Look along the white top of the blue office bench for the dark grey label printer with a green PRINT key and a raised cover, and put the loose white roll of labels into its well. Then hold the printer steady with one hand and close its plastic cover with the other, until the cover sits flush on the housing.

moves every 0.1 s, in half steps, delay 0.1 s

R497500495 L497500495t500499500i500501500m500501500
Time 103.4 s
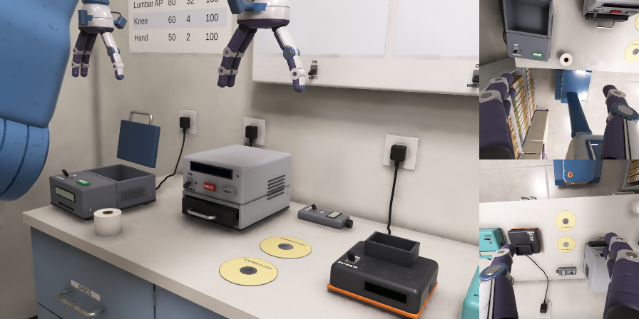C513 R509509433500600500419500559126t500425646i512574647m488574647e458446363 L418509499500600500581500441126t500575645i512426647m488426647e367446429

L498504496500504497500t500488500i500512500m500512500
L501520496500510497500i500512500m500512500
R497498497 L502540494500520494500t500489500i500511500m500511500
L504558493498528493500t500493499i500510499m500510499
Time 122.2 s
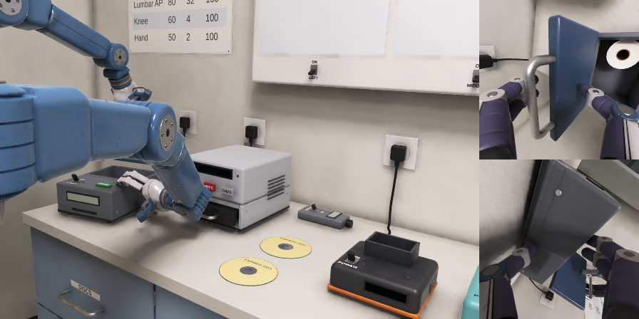C513 R432587518426514566454418466068t500457646i512543647m488542647e458528415 L426550563520587545465549420061t500539646i512462647m488462646e373475465

hold
L488498477499498502500t500495500i500505500m500505500
Ri500487499 L479496456496498502500
Ri500486498 L469498437495498503500t500495500i500505500m500505500
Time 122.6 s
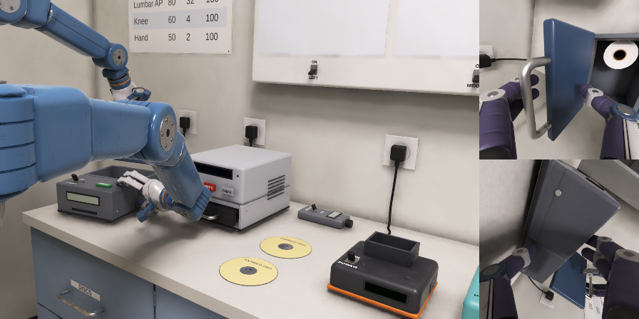C513 R432587518426514566454418466068t500457646i512543647m488542647e458528415 L425550560519588544465548420055t500536646i512465647m488465647e372471463

L464508428490500505500t500495500i500499500m500505500
L466522429488500505500t500495500i500499500m500505500
L468532433488500505500t500493498i500506499m500505499
L473536443489498507500t500485495i500514497m500511497
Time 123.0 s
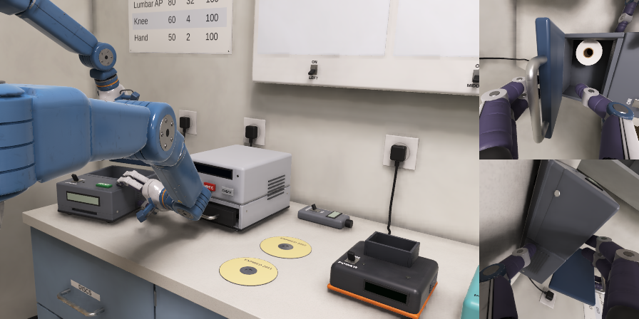C513 R432587518426514566454418466068t500457646i512542646m488542647e458528415 L418555544517591537464541416042t500529645i512468646m488470646e366463458

L475536450490498505500t500477492i500522495m500518495
L477538457t500504502i500500501m500499501
L478540461
L480544465t500516505i500490503m500490503
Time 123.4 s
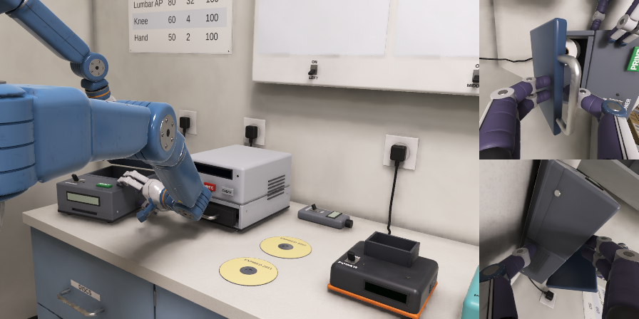C513 R432587518426514566455418466068t500457646i512542646m488542647e458528415 L414563535515593534464538415036t500527645i512473646m488473646e364461457

L484544473499500502500t500506501
L484544476495500503500i500499500m500498500
Ri500487499 L486540480492500504500
L489530485490500505500
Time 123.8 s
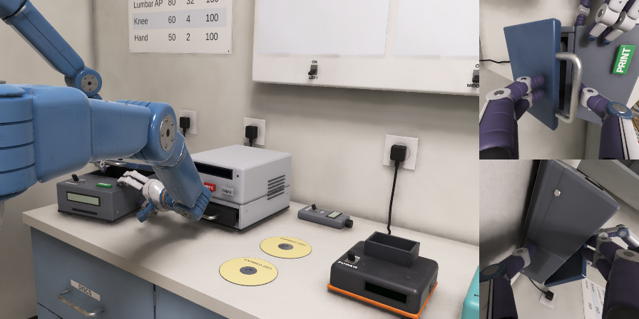C513 R432587518426514565455418466068t500457646i512542646m488542647e458528415 L412572530514594531463534414043t500531646i512470647m488471646e364463458

L492520491489498507500
L494518495485498508500
L497518497484500507500t500498500m500501500
L496522499484500507500
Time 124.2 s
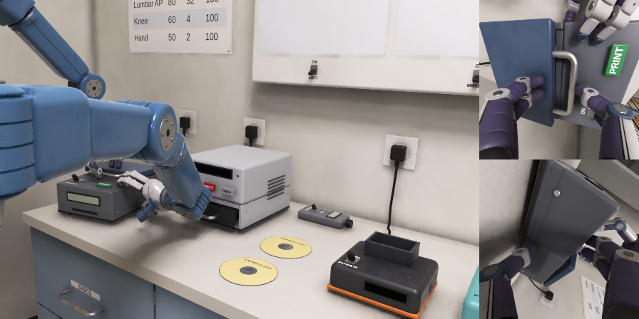C513 R432587518426514566454418466068t500457646i512542646m488542647e458528415 L412575530510597523462525411045t500532646i512470646m488470646e367466461

Ri500487499 L496532499484500507500t500497499i500502500m500502500
L496534499t500494499i500505500m500505500
L496530499t500493498i500506500m500506500
Ri500489499 L494514498t500495499i500504501m500504501
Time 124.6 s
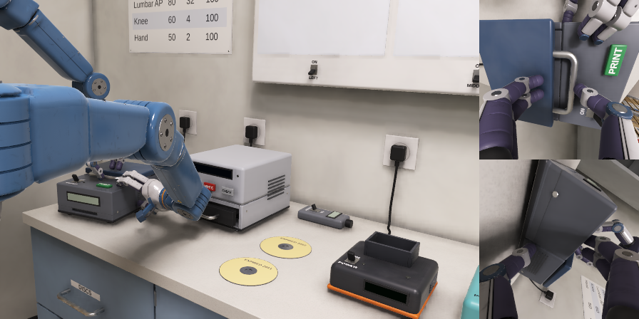C513 R432587517426514566455418466067t500457646i512541647m488542647e458528415 L412575529509598519461521410043t500529645i512470645m488470645e368468462

L494502498496500505500
Ri500489499 L494500500i500505500m500505500
hold
Lt500496499i500505499m500504499
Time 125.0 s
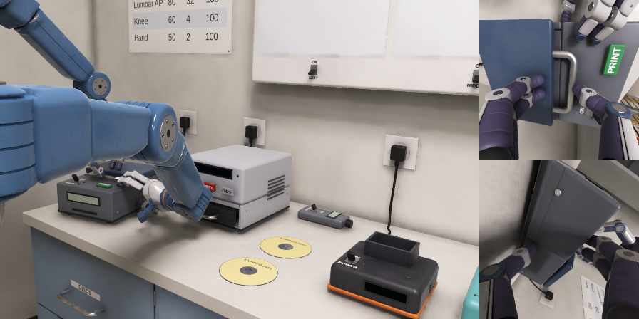C513 R432587518426514565455418466068t500457646i512542646m488542647e458528415 L412575529508598518461520410038t500527645i512472646m488473646e368468461

hold
R494502485t500494500i500494500m500506500 L494498500t500498500i500503500m500502500
R502494479496500499500t500487500i500503501m500514500 L494482498t500504501i500497501m500496501
R515486473491500498500i500505501 L495460496t500516502i500486502m500485502
R530470462487498497500i500507501 L494434492t500523501i500479501m500478501
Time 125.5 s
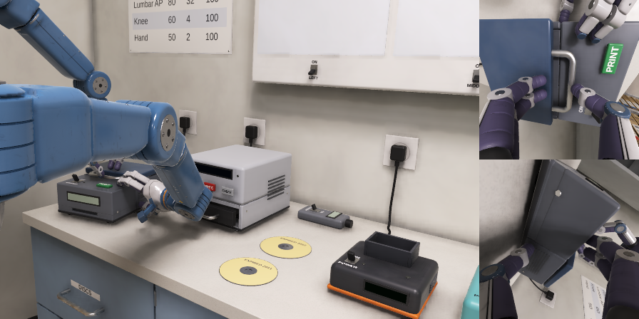C513 R434587517426516565454417468085t500447646i512545647m488552647e459524415 L412572529507598517461519410044t500531646i512469647m488470647e367466460

R541458451484498497500i500509500 L492412488t500519500i500482500m500481500
R546454449481500497500i500508499 L490404487
R539462454483500499500 L492414488
R530470468487498500500 L494434492
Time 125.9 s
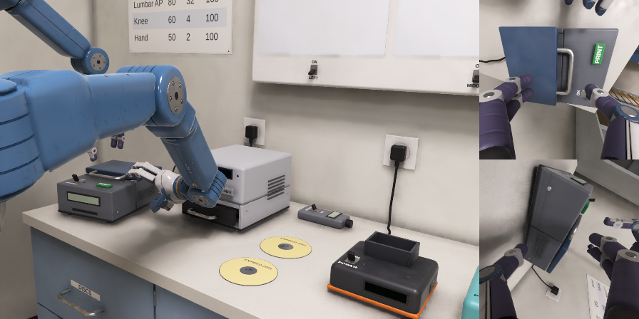C513 R443580509427525563452415477093t500444646i512553647m488555647e462508413 L411556527507598518461519410080t500549646i512453647m488452647e363458453

R521478478491498498500 L495456496
R507486485496498499500 L496478499
hold
R492496494
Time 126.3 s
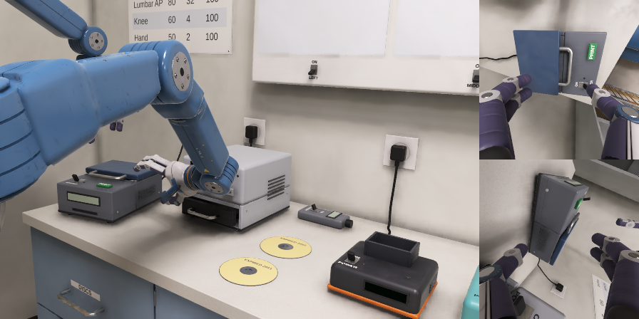C513 R448577506427529562451415482094t500444646i512555647m488555647e464504412 L411548527507598517461519410081t500550646i512452647m488451647e362456451

L495498496
hold
hold
R494496495
R493496496
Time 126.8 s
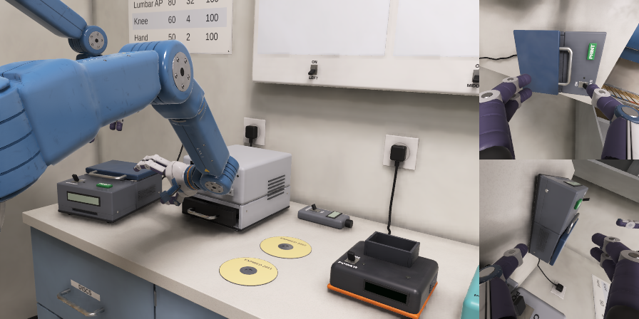C513 R448577507427529561451415482094t500444646i512555647m488555647e464505412 L411548527507598517461519410081t500550646i512452647m488451647e362456451

hold
hold
hold
hold
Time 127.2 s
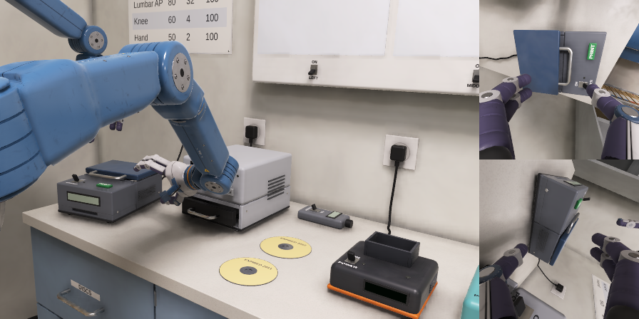C513 R448577507427529561451415482094t500444646i512555647m488555647e464505412 L411548527507598517461519410081t500550646i512452647m488451647e362456451

hold
hold
hold
hold
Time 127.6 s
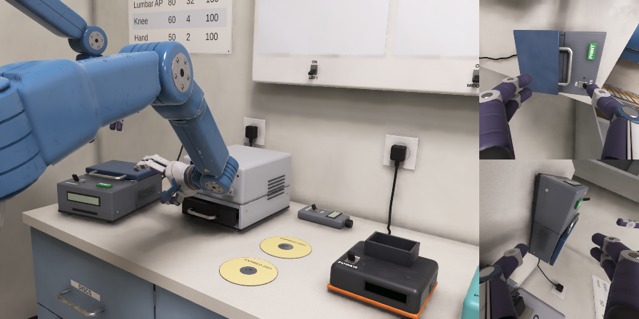C513 R448577507427529561451415482094t500444646i512555647m488555647e464505412 L411548527507598517461519410081t500550646i512452647m488451647e362456451

hold
hold
hold
hold
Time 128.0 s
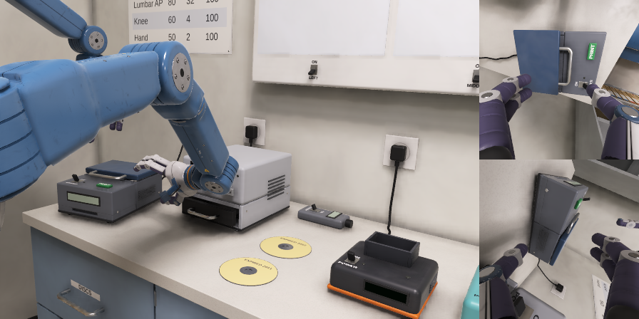C513 R448577507427529561451415482094t500444646i512555647m488555647e464505412 L411548527507598517461519410081t500550646i512452647m488451647e362456451

done
